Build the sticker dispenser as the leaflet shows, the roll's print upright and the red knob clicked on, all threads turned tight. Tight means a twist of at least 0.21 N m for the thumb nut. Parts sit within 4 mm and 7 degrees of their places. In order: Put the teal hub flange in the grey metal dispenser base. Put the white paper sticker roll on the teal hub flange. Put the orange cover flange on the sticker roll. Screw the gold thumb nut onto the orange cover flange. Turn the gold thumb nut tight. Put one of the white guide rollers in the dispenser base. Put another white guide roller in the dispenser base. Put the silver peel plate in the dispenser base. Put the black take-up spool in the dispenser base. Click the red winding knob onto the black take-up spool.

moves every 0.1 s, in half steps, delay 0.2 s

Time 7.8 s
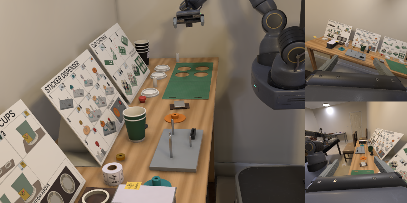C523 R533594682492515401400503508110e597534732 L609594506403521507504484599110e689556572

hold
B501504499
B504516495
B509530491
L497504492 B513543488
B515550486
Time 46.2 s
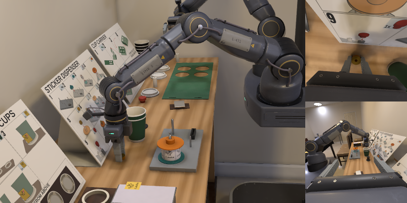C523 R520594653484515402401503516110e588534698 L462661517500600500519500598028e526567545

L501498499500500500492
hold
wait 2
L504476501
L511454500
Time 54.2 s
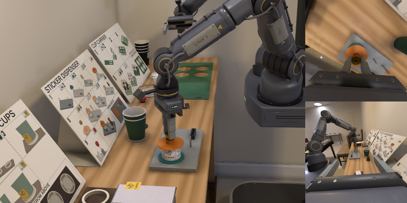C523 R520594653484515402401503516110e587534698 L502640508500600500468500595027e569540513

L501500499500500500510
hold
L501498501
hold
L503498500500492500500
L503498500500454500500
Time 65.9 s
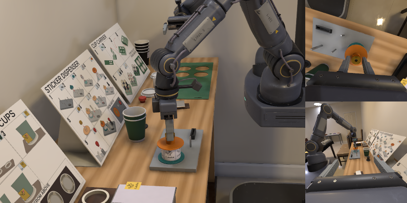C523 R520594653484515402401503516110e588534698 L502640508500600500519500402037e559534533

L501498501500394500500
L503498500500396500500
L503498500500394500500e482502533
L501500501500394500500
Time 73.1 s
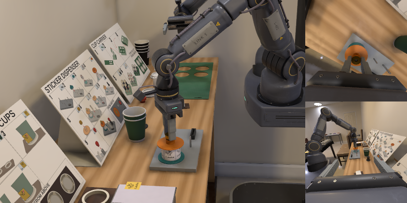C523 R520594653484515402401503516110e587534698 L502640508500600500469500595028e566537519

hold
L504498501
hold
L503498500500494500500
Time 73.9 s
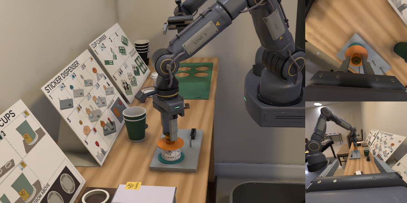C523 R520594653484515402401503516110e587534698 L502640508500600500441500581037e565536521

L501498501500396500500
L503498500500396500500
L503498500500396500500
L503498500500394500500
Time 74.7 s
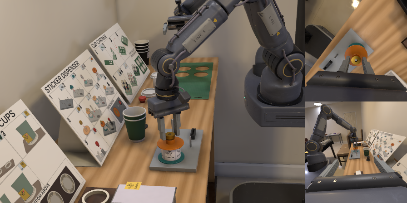C523 R520594653484515402401503516110e587534698 L502640508500600500422500438037e561534529

L501500501500394500500
L501498501500396500500
L503498500500394500500
L503498500500396500500
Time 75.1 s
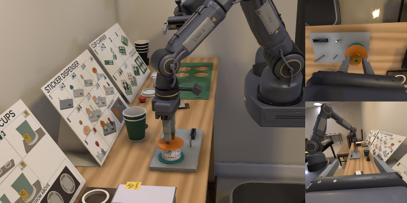C523 R520594653484515402401503516110e587534698 L502640508500600500489500401037e559534533

L503498500500396500500e483502531
L501498499500396500500
L500498500500394500500
L503498500500396500500
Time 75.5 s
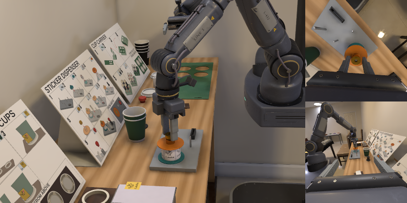C523 R520594653484515402401503516110e588534698 L502640508500600500564500424037e556534539

L503500500500394500500
L501500501500396500500
L501498501500396500500
L501498501500394500500
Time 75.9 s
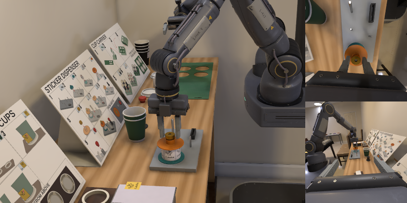C523 R520594653484515402401503516110e588534698 L502640508500600500600500492037e553534545

L501498499500396500500
L501500499500394500500
L503500500500394500500
L503498500500398500500
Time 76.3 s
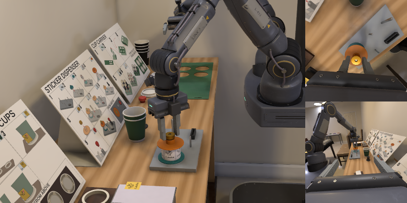C523 R520594653484515402401503516110e588534698 L502640508500600500574500567037e549536552

L503498500500396500500
L501500501500396500500
L501500501500394500500
L503498500500398500500e472526540
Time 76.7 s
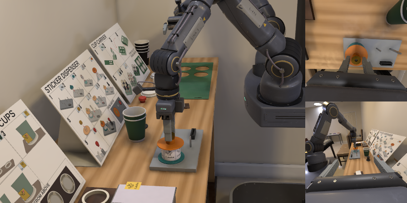C523 R520594653484515402401503516110e588534698 L502640508500600500505500600037e544540559

L501498499499436499500
L501500499499478499500
hold
L503498500
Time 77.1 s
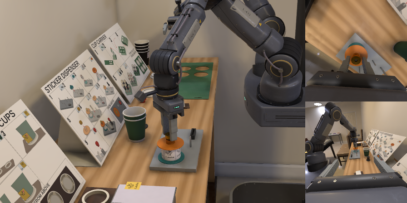C523 R520594653484515402401503516110e588534698 L502640508500600500457500590037e540543565

L501498501500496500500
L501498501500460500500
L503500500500424500500
L501498499499440501500
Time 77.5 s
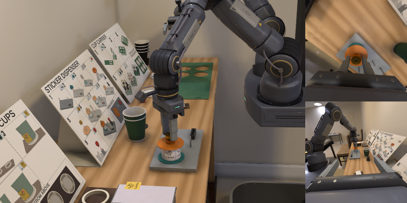C523 R520594653484515402401503516110e588534698 L502640508501600500446500584037e539544566

L503498500499476501500
hold
L501500499500500500481
hold
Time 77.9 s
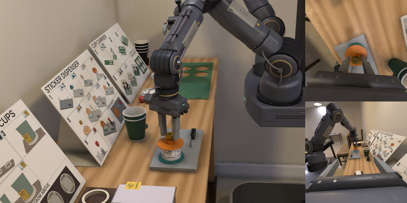C523 R520594653484515402401503516110e588534698 L502640508500600499425500566037e538546569

hold
L503498500
hold
hold
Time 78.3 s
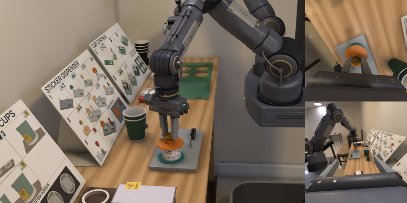C523 R520594653484515402401503516110e588534698 L502640508500600499425501566027e538546568

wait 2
L501498501501506501500
L501498501501540501500
L501498501500580500500
L503498500500602500500
L503498500501606499500
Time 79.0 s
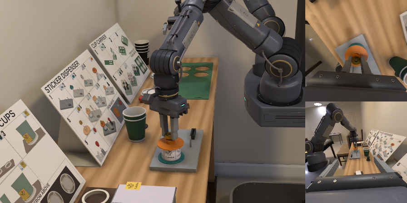C523 R520594653484515402401503516110e588534698 L502640508500600499440501580027e540544566

L503498500501604499500
L503498500501604499500
L503498500501602499500
L503498500501604499500
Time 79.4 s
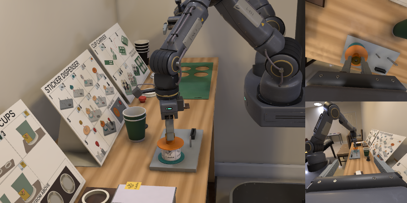C523 R520594653484515402401503516110e588534698 L502640508500600499516501599027e545539558

L503498500501604499500
L503498500501604499500
L503498500501604499500
L503498500501604499500
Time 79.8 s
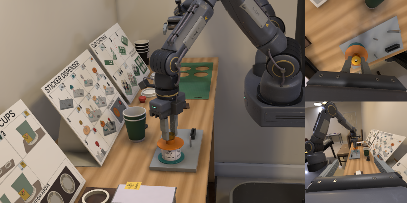C523 R520594653484515402401503516110e587534698 L502641508500600499587501549027e550535550

L503498500501604499500
L503498500501606499500
L503498500501604499500
L503498500501602499500
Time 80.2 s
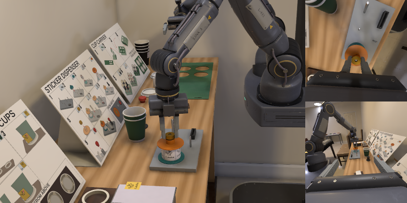C523 R520594653484515402401503516110e587534698 L502641508499600500596500471027e554534542

L501498501500604500500
L501498501500606500500
L501498501500606500500e506502483
L501498501499604499500
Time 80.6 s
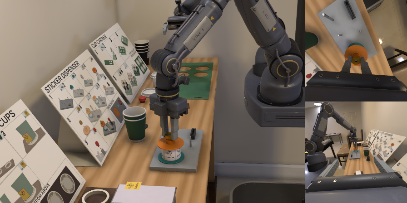C523 R520594653484515402401503516110e587534698 L502641508500600500555500417027e558533536

L501498501499604499500
L501498501500606500500
L503498500500606500500
L501498501500602500500
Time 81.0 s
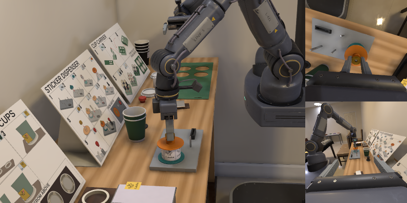C523 R520594653484515402401503516110e587534698 L502641508500600500479500402027e559534532

L501498501500606500500
L501498501500604500500
L501498501500606500500
L501498501500604500500
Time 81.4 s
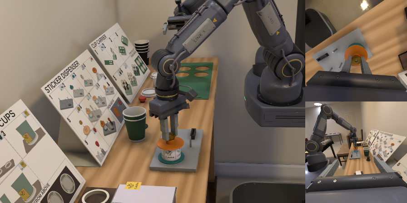C523 R520594653484515402401503516110e587534698 L502641508500600500411500455027e562535528

L501498501500590500500
L501498501500570500500
L501498501500542500500
hold
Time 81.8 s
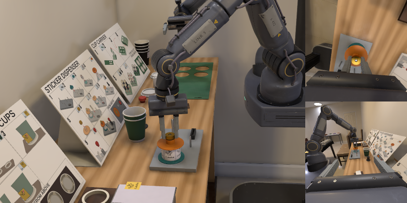C523 R520594653484515402401503516110e587534698 L502641508500600500401500515027e563535524

L501498501500504500500
hold
hold
L501498501500504500517
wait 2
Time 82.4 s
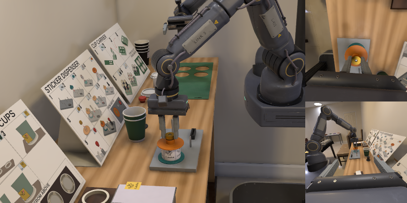C523 R520594653484515402401503516110e587534698 L502641508500600500403500526027e563535524

hold
hold
hold
hold
hold
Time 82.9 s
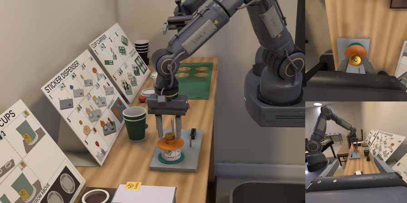C523 R520594653484515402401503516110e587534698 L502641508500600500404500527044e563535524

R484504504500514497500 L504476504
R466512509500530494500 L507456513500496500500
R449518517500544492500 L512462534504478499500
R439522524501554490500 L516480555508456494500
R439522536503560486500 L519492572510444493500
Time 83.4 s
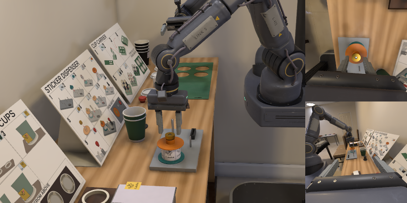C523 R515596655470516406405506531110e589533698 L503635510500600500403500524044e567533526

R452518546503560483500 L523498582510440493500
R468518553504558479500 L525500586513438493500
R482520561506558475500 L525502589513436493497
R499522566507558473500 L525502589511436491497
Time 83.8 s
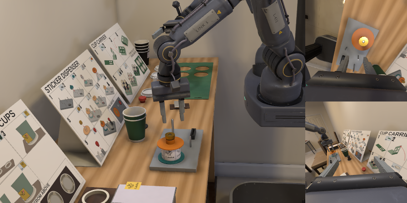C523 R502601663435523427429515569110e595529696 L507634527504600509402505482044e569530530

R516524569508556472500 L522500589511436491500
R536526569513554470500 L520500588513436493500
R547526566514550469500 L517500582513440493500
R533516541508530480500e535490481 L512500548507464496500
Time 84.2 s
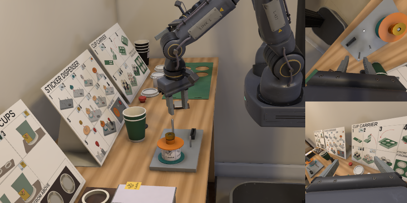C523 R505607679417545467473521594110e608524692 L512634549502598520426515434041e572527533

Re503494483 L504500516
R500500500
Re491496483
Re489494477
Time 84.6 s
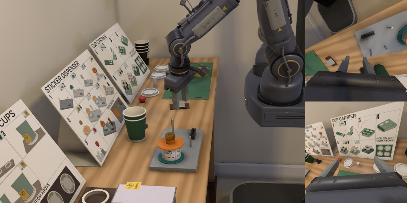C523 R508609684418553479488519597110e612522689 L513635555500597523438519424041e572527534

Re489494480
Re489494480
Re487496476
Re486494475
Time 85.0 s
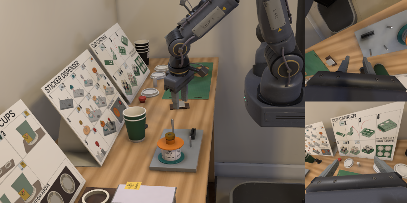C523 R509609685418553479488519597110e610521684 L513634555500597524438519424041e572527534

Re484494470
Re481496468
Re477496461
Re474496455
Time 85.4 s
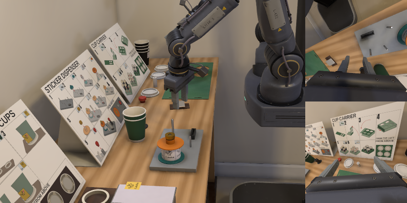C523 R509609685418553479488519597110e606520678 L513635555500597524438519424041e572527534

R503500500e473498451
R527508521507514490500e504494459 L506500525506480497500
R563518548513532476500e552488478 L509500562508454494500
R582524556515540470500e571488485 L510500583510442493500
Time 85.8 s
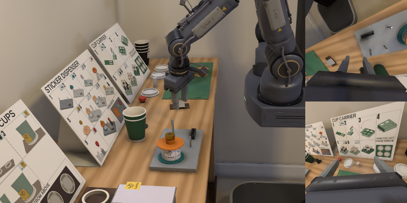C523 R509610685418554481489519598110e604519668 L513635556500597524440519423041e573527534

R585524556518540470500e542492449 L509500590513436493500
R567516543518532476500e505496415 L503500588513438493500
R548508528514522483500 L499500586513438490500
R527504515506512491500 L498502588514440483500
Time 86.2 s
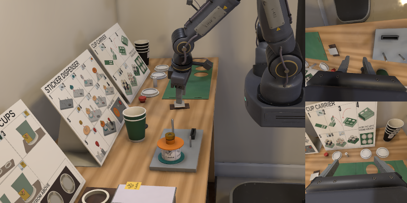C523 R526614697430571510519506598110e613517658 L515635574493595531480529406041e573525539

L496502595517440477497
R504500501 L492500596520444474500
L489500596520446474500
L484500596518446473500
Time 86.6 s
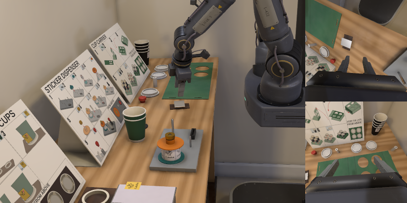C523 R530615700435574518527500596110e611518652 L513636597492592538532539414038e566526547

L481498596518446473500
L477498598521444473500
L472500596520444474500
L469500596518446473500e472520562
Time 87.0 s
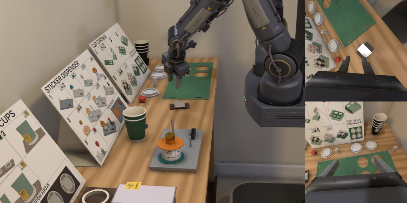C523 R530615699435574518527500596110e611518652 L510636616493588546568538437038e558529559

L469498594520446474500e478520562
L468498592520444474500
L468500595518444473500
L468500595518444473500
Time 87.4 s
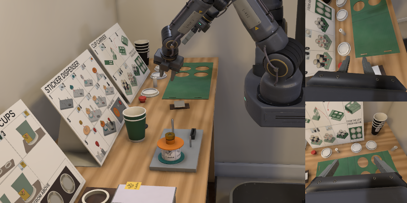C523 R530615700435574518527500596110e611518651 L503636637489583555593527477038e553533573

L468500592520444474500
L474504589517454480500
L478512585513464484500
L486514568508476489500
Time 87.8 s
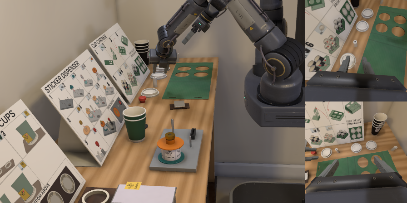C523 R530615700435574518527500596110e611518651 L495637660481578560597506523038e552539588

L493514544
L499508521
hold
hold
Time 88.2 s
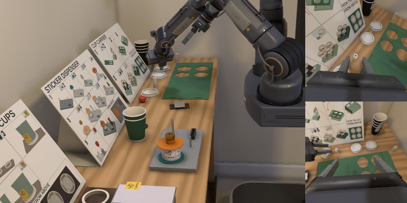C523 R530615700435574518527500596110e612518651 L493640672479577560594500534038e551545598

hold
hold
hold
hold
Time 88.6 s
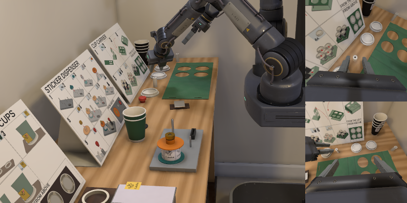C523 R530615700435574518527500596110e612518651 L493640672479577561594500533038e551545598

hold
hold
R503498497501500499500
L500498497
R503498497
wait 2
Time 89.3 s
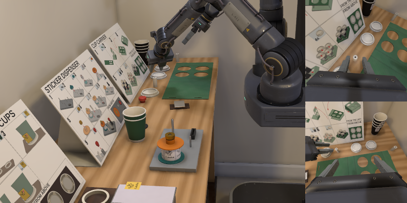C523 R531615699436574518527500596110e611518650 L493640672479577561594500533038e551545597

L496516510
L492536520
L490546521
L490546518
L494540511
